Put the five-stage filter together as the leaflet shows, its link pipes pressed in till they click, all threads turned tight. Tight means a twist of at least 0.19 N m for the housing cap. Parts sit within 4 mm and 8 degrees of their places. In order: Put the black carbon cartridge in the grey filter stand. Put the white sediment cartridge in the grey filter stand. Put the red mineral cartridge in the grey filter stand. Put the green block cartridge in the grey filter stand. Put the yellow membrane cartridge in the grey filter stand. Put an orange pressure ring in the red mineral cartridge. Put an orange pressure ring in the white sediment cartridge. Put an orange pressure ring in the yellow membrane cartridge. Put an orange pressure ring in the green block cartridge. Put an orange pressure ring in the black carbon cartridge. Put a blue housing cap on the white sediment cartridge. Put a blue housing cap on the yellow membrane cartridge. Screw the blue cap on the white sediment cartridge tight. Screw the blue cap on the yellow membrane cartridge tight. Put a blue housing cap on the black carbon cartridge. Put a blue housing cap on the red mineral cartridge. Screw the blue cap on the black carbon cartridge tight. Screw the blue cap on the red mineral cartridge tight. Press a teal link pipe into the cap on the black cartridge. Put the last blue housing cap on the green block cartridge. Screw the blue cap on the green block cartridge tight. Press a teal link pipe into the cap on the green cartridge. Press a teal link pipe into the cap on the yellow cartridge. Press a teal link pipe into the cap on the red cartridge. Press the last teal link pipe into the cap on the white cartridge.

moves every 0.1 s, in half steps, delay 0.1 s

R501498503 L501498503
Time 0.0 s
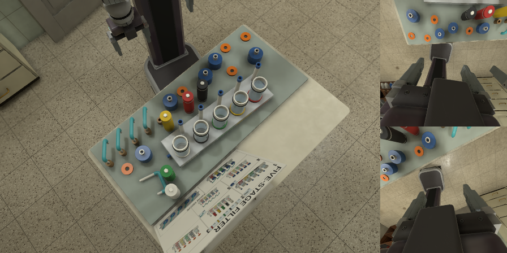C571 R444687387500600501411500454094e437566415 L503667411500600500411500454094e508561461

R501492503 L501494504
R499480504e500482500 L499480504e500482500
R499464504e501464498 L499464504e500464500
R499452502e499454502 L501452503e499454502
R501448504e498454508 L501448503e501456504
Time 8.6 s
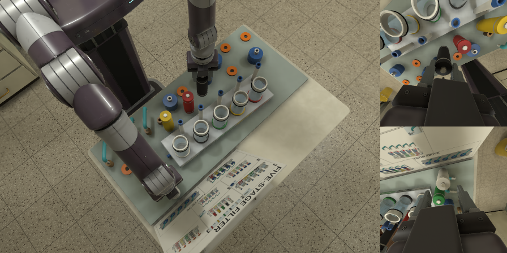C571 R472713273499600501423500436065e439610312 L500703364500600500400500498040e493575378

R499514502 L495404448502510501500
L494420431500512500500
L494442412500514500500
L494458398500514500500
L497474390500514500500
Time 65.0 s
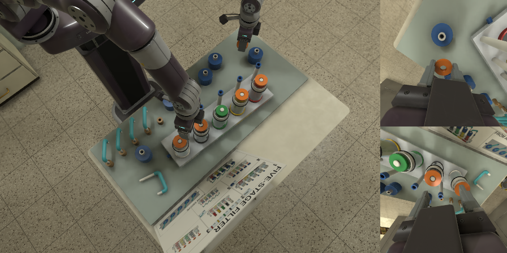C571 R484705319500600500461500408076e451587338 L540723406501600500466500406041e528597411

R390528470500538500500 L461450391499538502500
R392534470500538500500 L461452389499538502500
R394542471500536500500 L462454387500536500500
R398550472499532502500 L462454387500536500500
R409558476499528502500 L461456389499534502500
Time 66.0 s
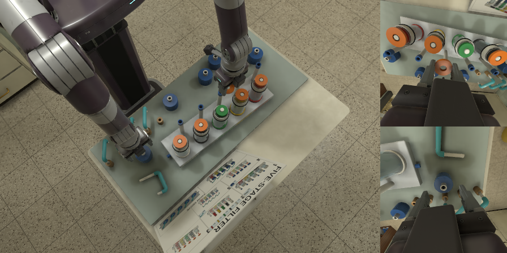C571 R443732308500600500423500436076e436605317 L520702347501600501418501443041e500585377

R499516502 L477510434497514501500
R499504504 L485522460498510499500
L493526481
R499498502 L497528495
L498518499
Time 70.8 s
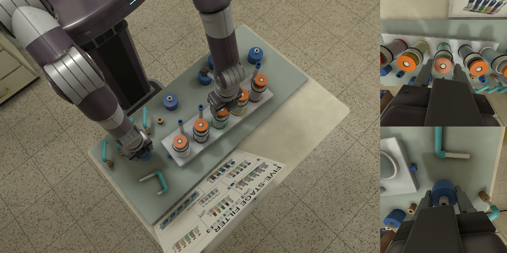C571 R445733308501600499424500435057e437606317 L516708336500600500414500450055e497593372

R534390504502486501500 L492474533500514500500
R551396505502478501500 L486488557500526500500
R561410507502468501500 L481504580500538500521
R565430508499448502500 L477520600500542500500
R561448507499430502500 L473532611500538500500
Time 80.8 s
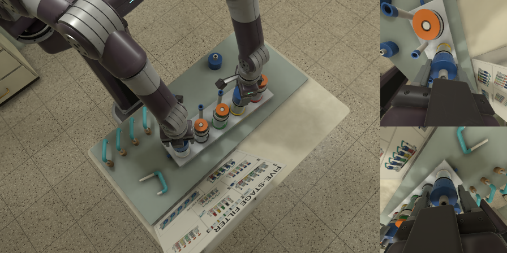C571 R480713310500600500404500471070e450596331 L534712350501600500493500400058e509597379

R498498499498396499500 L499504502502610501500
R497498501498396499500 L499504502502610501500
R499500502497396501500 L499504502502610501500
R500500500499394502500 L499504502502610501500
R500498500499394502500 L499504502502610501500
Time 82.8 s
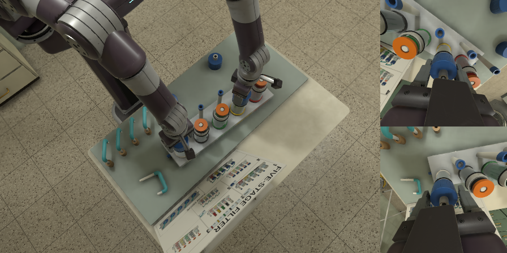C571 R480713310500600500578500562070e450596331 L534713350500600500553500585058e509597380

R500498500500500500460
R500498500500500500460
R500498500500500500460
R500498500500500500490
R500498500500500500490 L499504502500500500512
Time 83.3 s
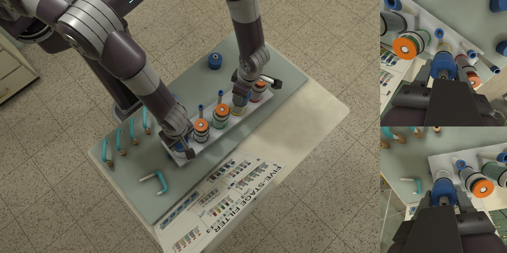C571 R480713310500600500578500563058e450596331 L534713350500600500554500584058e509598379

R500498500500500500490
hold
L497498501
R500498500500506500500 L497498503502494501500
R500498500500530500500 L497498501500470500500
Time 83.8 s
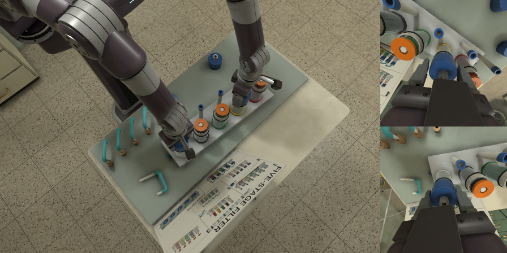C571 R480713310500600500579500561058e450596331 L534713350500600500552500585070e509598379

R500498500500556500500 L497498501501444498500
R500500500500582500500 L497498501501420498500
R500500500500598500500 L497498501500404500500
R500500500501604498500 L500498500500396500500
R500500500501606498500 L500498500501394498500
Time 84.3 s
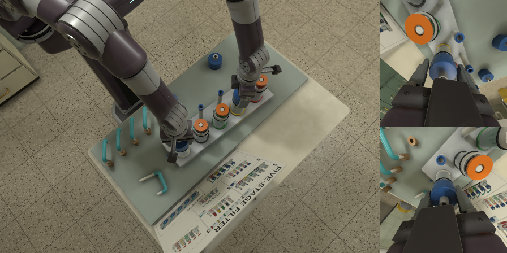C571 R480714310500600500599500489058e450596332 L534713350500600500478500598070e509598379

R499500502503606499500 L497498501501394498500
R499500502501606498500 L497498501500396500500
R499500502501606498500 L497498501500396500500
R499500502501604498500 L497498501500394500500
R499500502501604498500 L497498501500394500500
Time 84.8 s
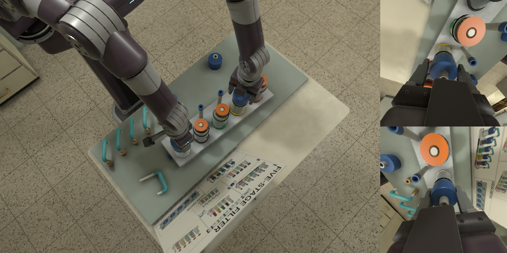C571 R480714310499600500544500410058e450597332 L534713350500600500406500534070e509598380

R499500502501604498500 L499498502500396500500
R499500502501606498500 L499498502501396498500
R499500502501606496500 L497498501501394498500
R499500502501606496500 L497498501500394500500
R499500504501606498500 L497500501500396500500
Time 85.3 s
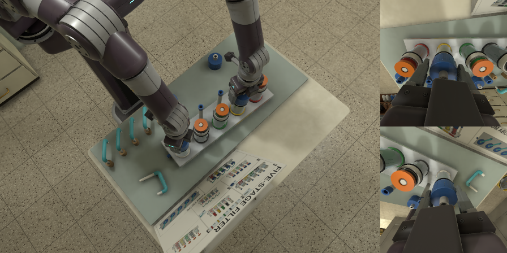C571 R480714310500600500449500414058e450597332 L534713350500600500420500440070e509598380

R499500504501606498500 L497500501500396500500
R499500504501604498500 L497498501500396500500
R499500504501606498500 L499496504500394500500
R499500504501606496500 L499498504501394498500
R499500504501606496500 L499498502501394498500
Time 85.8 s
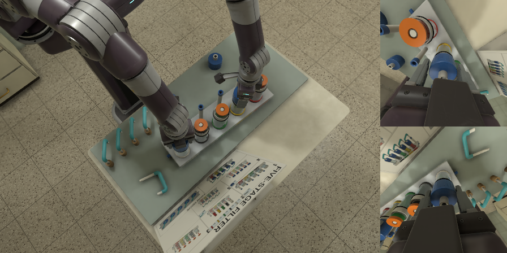C571 R480714310499600500400499496058e450597332 L534713350500600501507501400070e509598380

R501500504501604496500 L499498502499396497500
R501500504499604496500 L497498501498396499500
R501500504499606497500 L497498503500394500500
R501500503499606497500 L499498504500396500500
R501500503499604497500 L499500502501396498500
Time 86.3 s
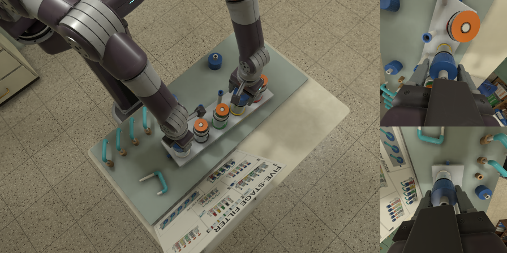C571 R480714310499600501442499582058e450597331 L534713350500600500587501451070e509598380

R501500503499606497500 L499498502501394498500
R501500503499604497500 L500498500501398498500
R501500503499590497500 L499498502498410499500
R501500503499570497500 L499498502498430499500
R501500503499542497500 L499498502500460500500
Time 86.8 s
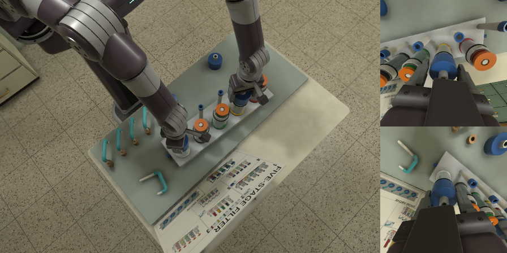C571 R480714310500600501525499597058e450597331 L534713350500600500593500536070e509598380

hold
L499498502500498500500
L499498502501500498460
L499498502501500498460
L499498502500500500460
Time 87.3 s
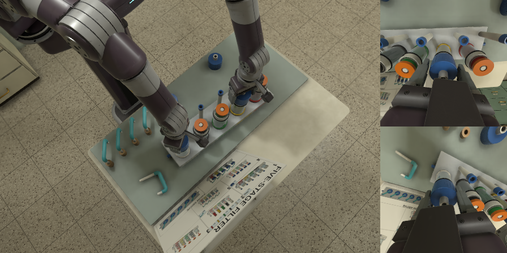C571 R480714310500600500531500595058e450597331 L534713350500600501591499541070e509598380

hold
hold
L499500502500502500460
L499500502500500500490
L499500502500500500490
L499500502500500500490
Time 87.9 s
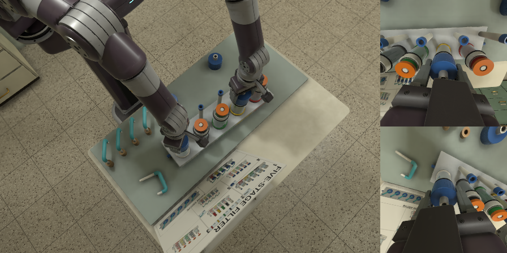C571 R480714310500600500531500595058e450597331 L534713350500600501591500541059e509598380

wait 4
R499498502500500500500
hold
hold
hold
R499498502500500500512 L499500502500528500500
R499498502500494500500 L499500502500560500500
R499500502498470499500 L499500502499584502500
R499500502498442499500 L499500502499598502500
R499498502500420500500 L499500502499604502500
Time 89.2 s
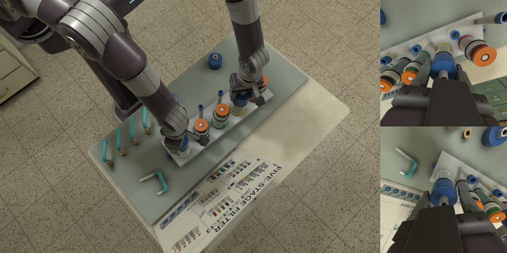C571 R480715310500600500516500599070e450597332 L534713350501600500600499494059e509598380

R500498500500404500500 L499500502499604502500
R500500500498396499500 L499500502499606502500
R499500502497394501500 L499500502501606503500
R499498502499394502500 L499500502501606503500
R499498502500396500500 L499500502501604503500
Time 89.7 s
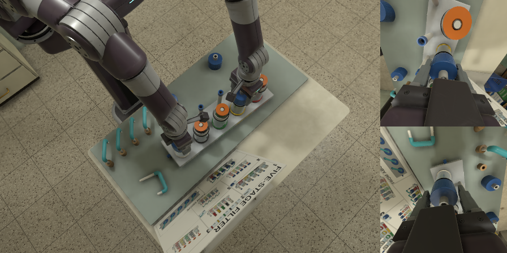C571 R480715310500600500430500572070e450597332 L534713350501600500549499413059e509598380

R497498501500396500500 L499500502501604503500
R497498501499394502500 L499500502502606501500
R500498500500394500500 L499500502502606501500
R499498502500396500500 L499500502502606501500
R497498501498396499500 L499500502502604501500
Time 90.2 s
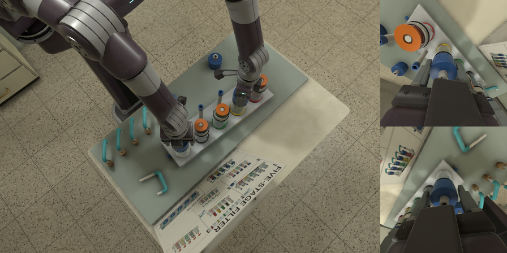C571 R480714310500600500402500480070e450597331 L534714350500600499453499412059e509598380

R497500501498396499500 L499500502502604501500
R497500501499396502500 L499500502502604501500
R500498500499396502500 L499500502502604501500
R500498500498394499500 L499500502502606501500
R497498501498394499500 L499500502502606501500
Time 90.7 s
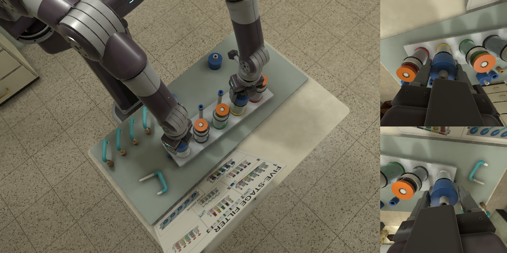C571 R480714310500600500463500407070e450597332 L534714350500600500400500491059e509599380

R497498501499394502500 L499500502500606500500
R499498502499396502500 L499500502500604500500
R499498502500396500500 L499500502500604500500
R497498501498396499500 L499500502500604500500
R497498501498394499500 L499500502500606500500
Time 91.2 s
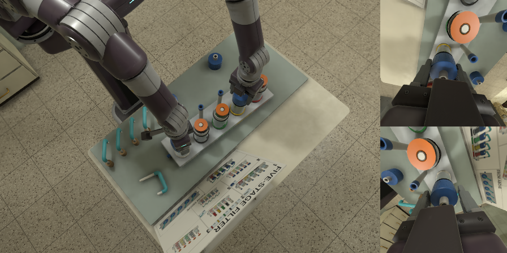C571 R480714310500600500558500418070e450597332 L534714350500600500438500578059e509599380

R499498502500394500500 L499502502500606500500
R499498502500396500500 L499502502500606500500
R497500501498394499500 L499502502500604500500
R498498499498396499500 L499502502500588500500
R500498500497398501500 L499500502500570500500
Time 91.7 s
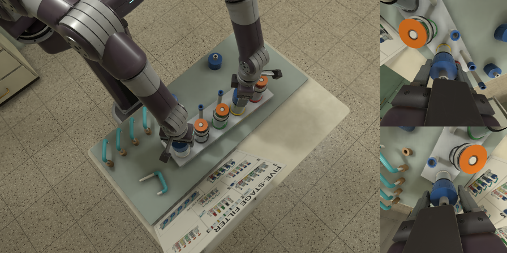C571 R480715310500600500600500504070e450597332 L534714350500600500531500595059e509599380

R499498502498410499500 L499500502500540500500
R499498502500428500500 L499500502500514500500
R497498501500460500500
hold
hold
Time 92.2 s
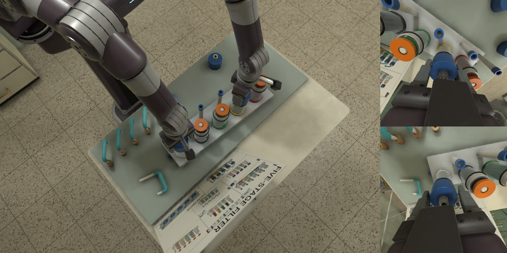C571 R480714310500600500578500563070e450597332 L534714350500600500554500584059e509599380

R499498502500500500460 L499500502500500500512
R499498502500500500460
R499498502500500500460
R499498502500502500490
R499498502500500500490 L497498501500494500500
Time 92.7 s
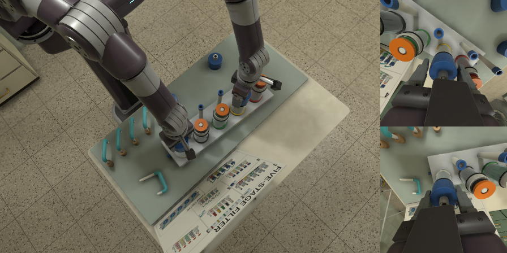C571 R480714310500600500578500563058e450597332 L534714350500600500554500584071e509599380

R499498502500500500490 L497498501500470500500
R499498502500506500500 L497498501500442500500
R499498502500530500500 L499498502500418500500
R499498502500556500500 L499498502501404498500
R499500502500580500500 L497498501501398498500
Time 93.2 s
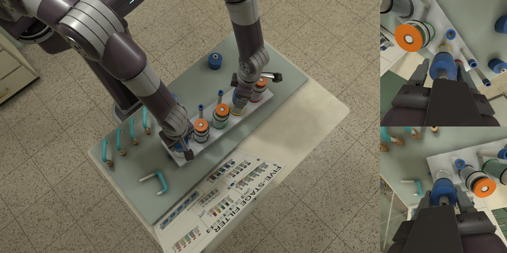C571 R480714310500600500587500549058e450597332 L534714350500600500507500600071e509599380

R499500502500598500500 L497498501500396500500
R499500502501606498500 L499498502500394500500
R499500502501604498500 L499500502500396500500
R499500502503606499500 L497500501500394500500
R499500502501606498500 L497498501501394498500
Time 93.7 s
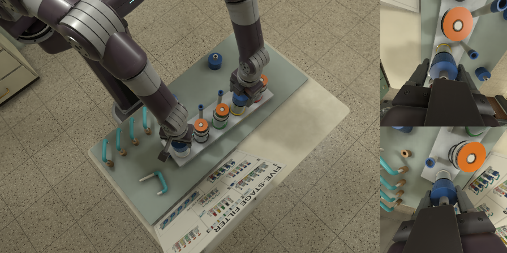C571 R480715310500600500592500460058e450598332 L534715350500600500420500561071e509600380

R499500502501604498500 L497498501501396498500
R499500502501604498500 L497498501500396500500
R499500502501604498500 L499498502500396500500
R499500502501606498500 L499498504500394500500
R499500502501606498500 L497498503500394500500
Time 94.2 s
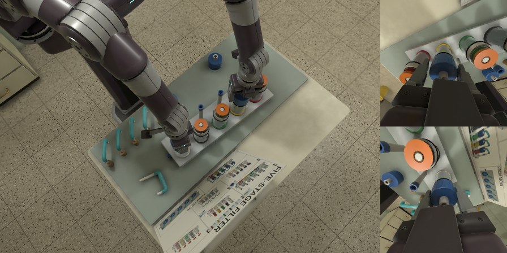C571 R480715310499600500516500401058e450598332 L534714350500600500406500466071e509600380

R499500502501604498500 L497498501500396500500
R499500502501606498500 L498498499501396498500
R499500502501606498500 L499498502501394498500
R499500502499604497500 L499498502500396500500
R499500502499604497500 L497498501498396499500
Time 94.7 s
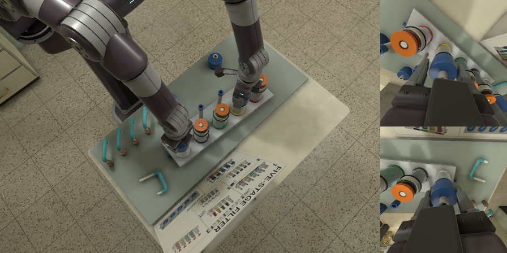C571 R480715310499600500426499433058e450598332 L534714350500600501478501402071e509600380

R499500502501604498500 L497498501499396497500
R499500502501604498500 L499498502501396498500
R499500502499606497500 L499498502500394500500
R499500502499606497500 L497498501500394500500
R499500502499604497500 L497498501500396500500
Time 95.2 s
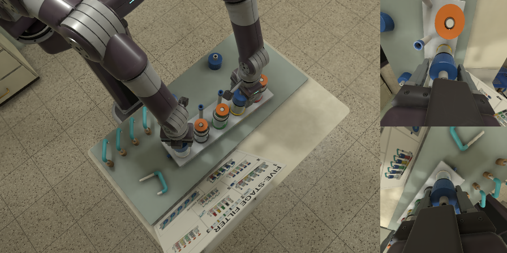C571 R480715310499600500403499526058e450598332 L534715350500600501570501428071e509600380

R499500502499606497500 L499498502499396497500
R501500503499604497500 L499498502499396497500
R501500503499606497500 L498498499501398498500
R501500503499604497500 L497498501500412500500
R501500503499602497500 L499498502500428500460
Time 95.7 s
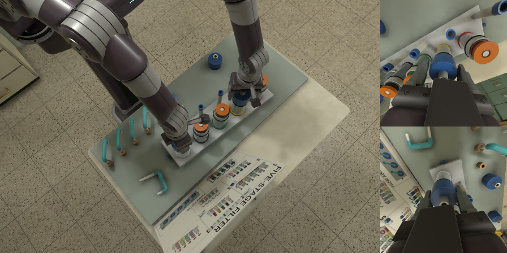C571 R480715310499600501469499595058e450599332 L534715350500600501599500517071e509600380

R501500503499590497500 L501498503500460500460
R499500502499572497500 L499498502500488500460
R499500502499542497500 L499498502500498500490
L499498502500500500490
L499498502500500500490
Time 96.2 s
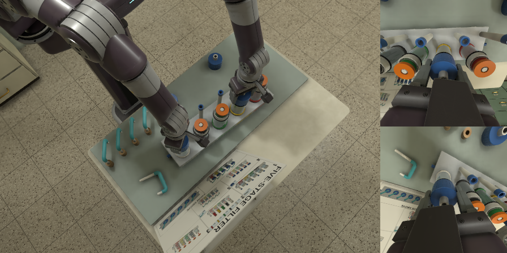C571 R480715310500600501531500595058e450598332 L534714350500600500591500542059e509600380

hold
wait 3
R499500502498500499512 L499498502500530500500
R499500502498494499500 L499498502500560500500
R499500502498470499500 L499498502500582500500
R499498502500442500500 L499498502500598500500
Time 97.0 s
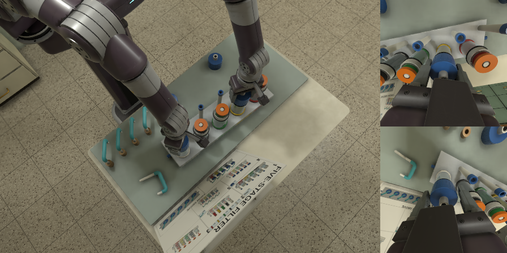C571 R480716310500600500527500596070e450599332 L534714350500600500599500513059e509600380

R499498502500418500500 L499500502500606500500
R498498499498402499500 L499500502499606502500
R497498501498396499500 L499500502499606502500
R499498502500394500500 L499500502499606502500
R500498500500396500500 L499500502499604502500
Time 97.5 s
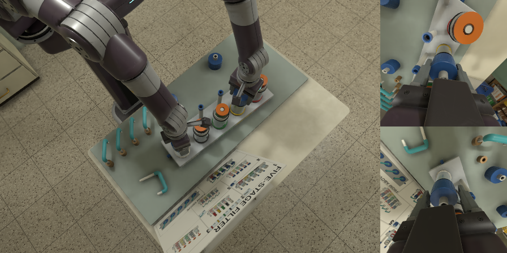C571 R480716310500600500445500584070e450599332 L534715350501600500565500424059e508600380

R500498500500396500500 L499500502499606502500
R499498502499396502500 L499500502501606503500
R499498502497394501500 L499500502501606503500
R497498501500396500500 L499500502501604503500
R497498501500394500500 L499500502502606501500
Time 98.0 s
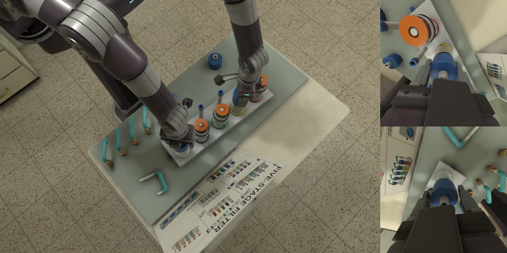C571 R480716310500600500400500500070e450599332 L534715350500600500472500404059e509600380

R499498502500394500500 L499500502500606500500
R499500502499394502500 L499500502500606500500
R497500501497394501500 L499500502502606501500
R497498501498398499500 L499500502502604501500
R499498502500410500500 L499500502502606501500
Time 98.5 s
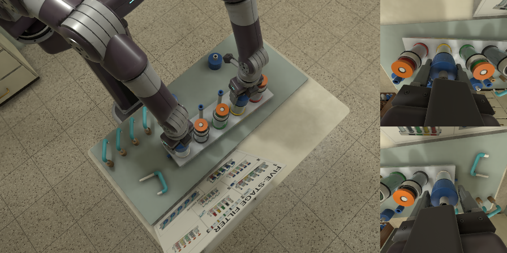C571 R480716310500600500446500416070e450599332 L534715350500600500404500471059e509600380

R500498500500428500460 L499500502502606501500
R500498500500460500460 L499500502502604501500
R497498501500488500460 L499500502502604501500
R497498501500498500490 L499500502502606501500
R497498501500500500490 L499500502502604501500
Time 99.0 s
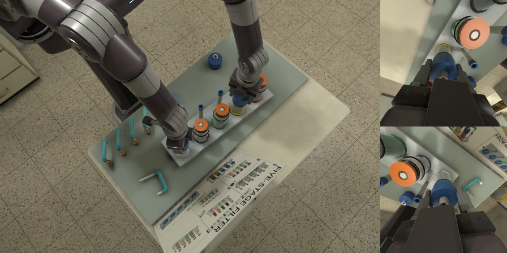C571 R480716310501600500487500401058e450599332 L534715350501600500424501565059e509600380

R497498501500500500490 L499500502502606501500
L499500502502606501500
L499500502502604501500
L499500502502602501500
L499500502502590501500
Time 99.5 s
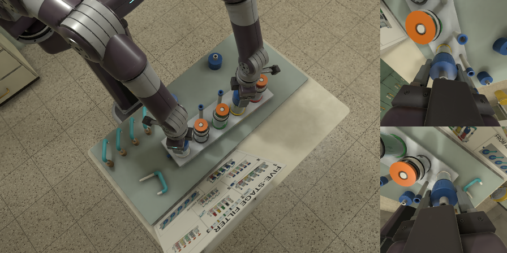C571 R480716310501600500487500401058e450599332 L534715350500600500513500599059e509600380

L499500502502570501500
L499500502502540501500
L499500502502514501500
Le504498495
hold
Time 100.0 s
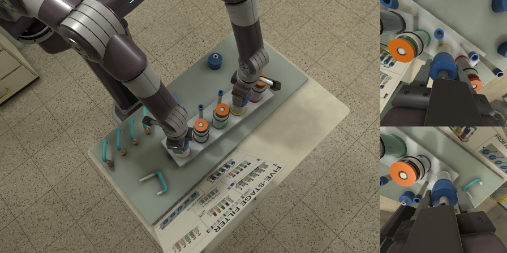C571 R480716310501600500487500401058e450599332 L534715350500600500554500584059e509600380

hold
L497498501500500500500
hold
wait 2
R497498501500528500500 L497498501500500500512
R497498501500556500500 L499498502500494500500
